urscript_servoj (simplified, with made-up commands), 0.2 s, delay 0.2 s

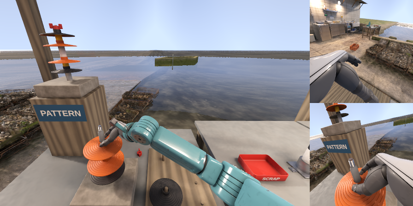R joints 69 14 -51 90 34 -58 87, 640 55 267, 14 78 -61, 98 -17 0, 19, tips 15 23 125, 16 69 126, 6 44 66. L joints 8 139 21 138 -87 102 12, 380 423 416, 59 39 -70, 55 -83 0, 96, tips 15 12 123, 21 -106 124, 4 -106 125. Torso joints 246. Base. Head -16 23. Camera 183 -25 604, 89 -25 -39, -27 -96 0
right: servoj([1.1972, 0.2432, -0.8948, 1.5637, 0.5994, -1.0117, 1.5168])
right: rq_move(206)
right: set_thumb([0.015, 0.023, 0.125])
right: set_index([0.016, 0.069, 0.126])
right: set_middle([0.006, 0.044, 0.066])
left: servoj([0.1382, 2.4239, 0.3579, 2.4042, -1.5108, 1.7856, 0.2097])
left: rq_move(0)
left: set_thumb([0.015, 0.012, 0.123])
left: set_index([0.021, -0.106, 0.124])
left: set_middle([0.004, -0.106, 0.125])
set_torso([0.246])
set_base([0.000, 0.000, 0.0000])
set_head([-0.2778, 0.3989])

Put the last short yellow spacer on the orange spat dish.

right: servoj([1.1394, 0.4151, -0.8403, 1.7571, 0.5925, -1.0825, 1.5922])
right: rq_move(174)
right: set_thumb([0.015, 0.013, 0.125])
right: set_index([0.016, 0.079, 0.125])
right: set_middle([0.006, 0.044, 0.071])
set_base([0.000, 0.000, -0.0002])
set_head([-0.2760, 0.4001])
